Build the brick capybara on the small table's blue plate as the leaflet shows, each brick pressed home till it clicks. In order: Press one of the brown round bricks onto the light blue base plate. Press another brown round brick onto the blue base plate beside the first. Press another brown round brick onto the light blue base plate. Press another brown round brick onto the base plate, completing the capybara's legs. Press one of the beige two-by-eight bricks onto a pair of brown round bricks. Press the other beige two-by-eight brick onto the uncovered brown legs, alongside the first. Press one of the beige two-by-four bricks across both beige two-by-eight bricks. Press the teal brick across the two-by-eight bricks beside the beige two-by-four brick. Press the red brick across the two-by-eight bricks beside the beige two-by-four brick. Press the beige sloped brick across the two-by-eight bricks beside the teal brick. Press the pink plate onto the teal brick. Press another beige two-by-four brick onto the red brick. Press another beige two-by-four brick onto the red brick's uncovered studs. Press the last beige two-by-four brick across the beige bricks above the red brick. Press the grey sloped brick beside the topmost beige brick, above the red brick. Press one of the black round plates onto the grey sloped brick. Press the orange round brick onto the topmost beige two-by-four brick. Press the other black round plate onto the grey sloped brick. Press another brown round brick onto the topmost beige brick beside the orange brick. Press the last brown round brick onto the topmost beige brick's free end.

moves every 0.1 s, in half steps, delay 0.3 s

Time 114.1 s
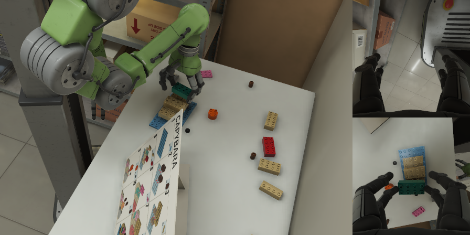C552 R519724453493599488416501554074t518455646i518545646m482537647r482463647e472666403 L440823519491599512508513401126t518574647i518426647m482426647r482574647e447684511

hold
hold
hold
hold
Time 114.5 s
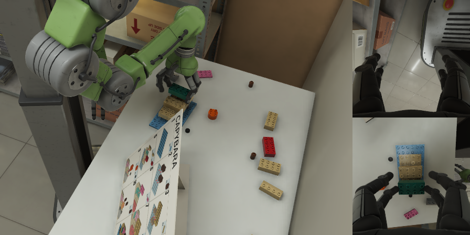C552 R518728455494599488412500547074t518455646i518545646m482537647r482463647e473667403 L440823519491599512508513401126t518574647i518426647m482426647r482574647e447684511

hold
R502502498
hold
R500500500
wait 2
R500506500
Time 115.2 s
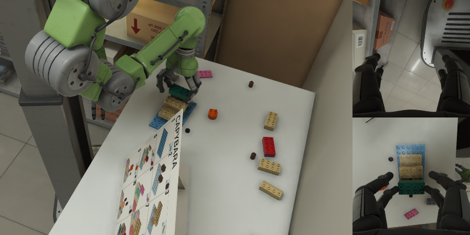C552 R518728455494599488412500547074t518455646i518545646m482537647r482463647e473668403 L440823519491599512508513401126t518574647i518426647m482426647r482574647e447684511

R500514500
R500518500
R500518498500500498500
R500514496
R500512498
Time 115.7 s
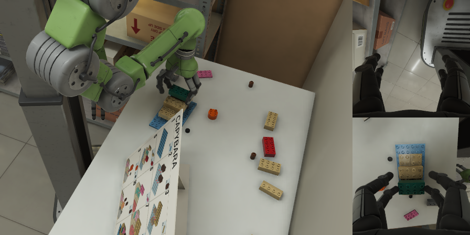C552 R518730455494599488412500547074t518455646i518545646m482537647r482463647e473668403 L440823519491599512508513401126t518574647i518426647m482426647r482574647e447684511

R500510498
R500506498
R500506498
R500508498
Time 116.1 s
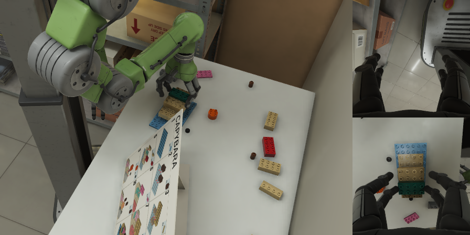C552 R518733454495599488412501547074t518455646i518545646m482537647r482463647e473669403 L440823519491599512508513401126t518574647i518426647m482426647r482574647e447684511

R498510498
R498508498
hold
hold
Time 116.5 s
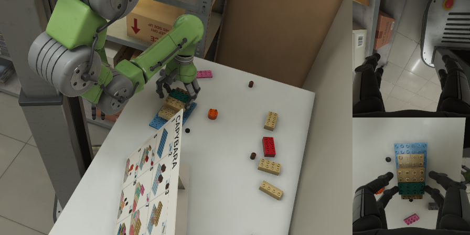C552 R518735454495599488412501547074t518455646i518545646m482537647r482463647e473670403 L440823519491599512508513401126t518574647i518426647m482426647r482574647e447684511

R500500498m500493499r500508499
R500496500m500499500r500500501
R500496500t500499500i500501500m500501500r500499500
R500496500t500498500i500502500m500501500r500498500
R500496498t500497500i500503500m500502500
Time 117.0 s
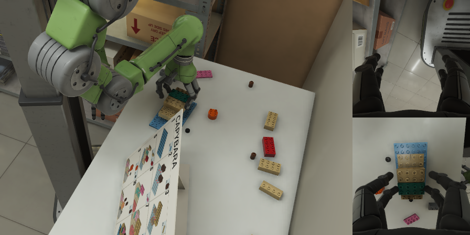C552 R518735454495599488412501547074t518455646i518545646m482537647r482463647e472670402 L440823519491599512508513401126t518574647i518426647m482426647r482574647e447684511

R500494498t500496500i500504500m500503500r500498500
R500488500i500503500m500506500r500495500
R500484500500498502500t500501500i500501500m500508499r500492499
R500484500t500502500i500499500
